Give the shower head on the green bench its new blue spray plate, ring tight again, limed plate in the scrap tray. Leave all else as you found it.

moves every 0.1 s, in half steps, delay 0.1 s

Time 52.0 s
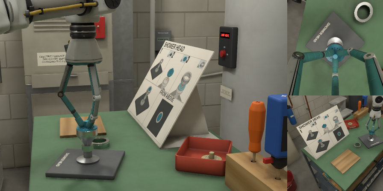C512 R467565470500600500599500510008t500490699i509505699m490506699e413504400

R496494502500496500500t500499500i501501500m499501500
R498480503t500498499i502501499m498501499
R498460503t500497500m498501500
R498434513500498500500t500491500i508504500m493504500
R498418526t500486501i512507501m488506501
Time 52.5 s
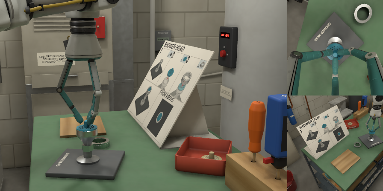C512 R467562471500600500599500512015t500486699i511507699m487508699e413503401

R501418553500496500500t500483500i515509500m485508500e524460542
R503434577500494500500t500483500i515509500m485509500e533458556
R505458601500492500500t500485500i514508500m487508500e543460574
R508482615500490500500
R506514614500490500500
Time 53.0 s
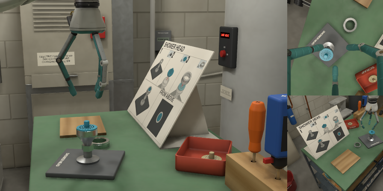C512 R468548487500600500599500517069t500459699i535521699m465521700e421494414

R505544601500492500500
R505576578501492498500
R502600558501492498500
R502614538501492498500e521540515
R499614524501494498500
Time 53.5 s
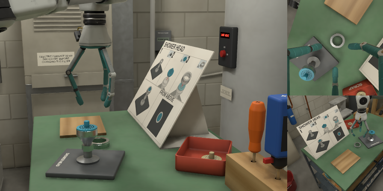C512 R469564504500600499597501523071t500458699i536521699m464521700e429498425

R498594513501496498500
R495568504
R497538500
hold
hold
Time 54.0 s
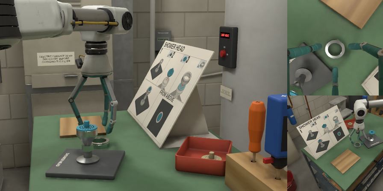C512 R469579505500600500597500525071t500458699i536521699m464521700e430503425

hold
hold
R496508502
R496520502
R497534500
R499540502
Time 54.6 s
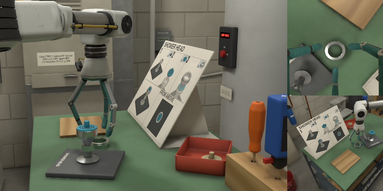C512 R469582505500600500597500525071t500458699i536521699m464521700e431505425

R497540500
R496534502t500503500i498498500m502498500
R497522500t500505500i496497500m504497500
R497512500t500505500m504497500
R497504500t500505500i496498500m505497500
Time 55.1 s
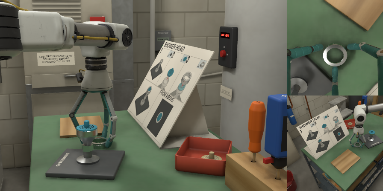C512 R469589505500600500597500525063t500463699i533519699m467519700e431508425

Rt500505500i496498500m505497500
Rt500505500i496498500m505497500
Rt500505500i496498500m500500499
Rt500501500i498499500m503499500
Rt500510497i487492496m515492496
Rt500519494i475485492m527484492
R499494502t500526492i468481489m533480488
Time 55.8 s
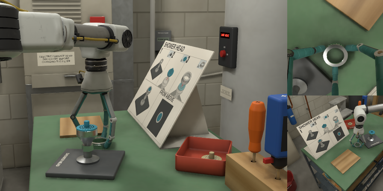C512 R469589505500600500597500525053t500468699i529517699m471517699e431508425

R497478500
R497456500t500524494
R496424492500498500500t500523494m533480488e490470493
R496398482500496500500
R495384459500494500500
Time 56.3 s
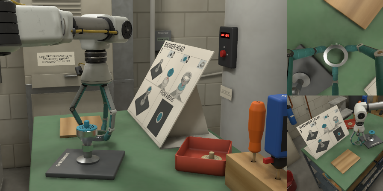C512 R469579504500600500597500526052t500469698i528517699m471517699e430504424

R493386435500494500500
R490402408500494500500
R488420392500494500500
R486442383499494502500e444498421
R487460386497494500500
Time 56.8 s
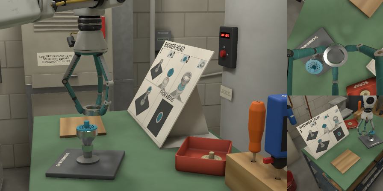C512 R468559485500600501595499530052t500469698i528517699m471517699e420500410

R489486407
R491508434
R494530464
R496538485
R497528498
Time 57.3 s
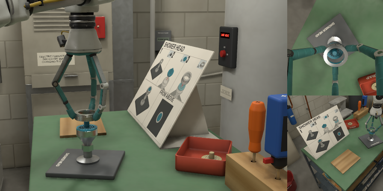C512 R466562470500600500595500532052t500469698i528517699m471517699e413503401

R497514500
R496500502500500500500
R496498502i468482489
hold
hold
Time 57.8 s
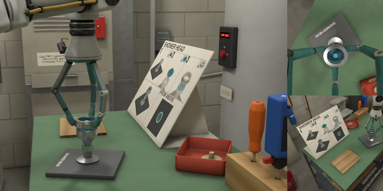C512 R466564470500600500595500532052t500469698i528517699m471517699e413504400

hold
R497498500
R497502500
R497504500
R499506502
R499504502
R499504502
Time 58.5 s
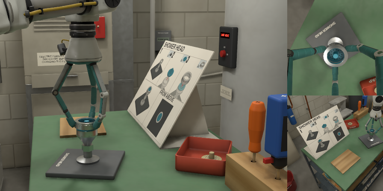C512 R466565470500600500595500532052t500469698i528517699m471517699e413505400

R496502502
R495500504
R493498502
R494498501
R497498498
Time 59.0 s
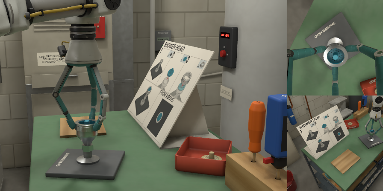C512 R466566470500600500595500532052t500470698i528517699m471517699e413505400

R498498499
R500498500
R500498503
R498498503
hold
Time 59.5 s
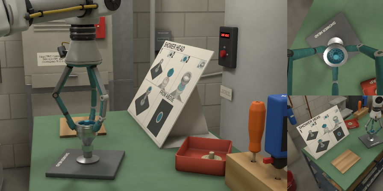C512 R466566470500600500595500532052t500469698i528517699m471517699e413505400

hold
hold
R496498502500516500500t500522495i470482489m532482489
R496500502500538500500t500520495i471482490m531483490
R499500502500574500500t500519496i473483491m529484491e497500498
R499500502500606500500i473484491m528484491
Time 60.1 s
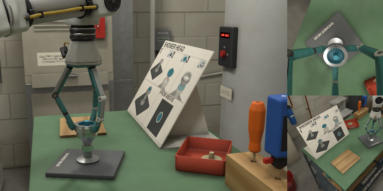C512 R466567470500600500599500513052t500469698i529516699m472517699e413505400

R499498502500630500500t500518496i473485491m527484491
R498498503500638500500i473486491e497494500
R497498500500640500500
R497496500500640500500i473487492m526484492
R497498500500640500500m525484492
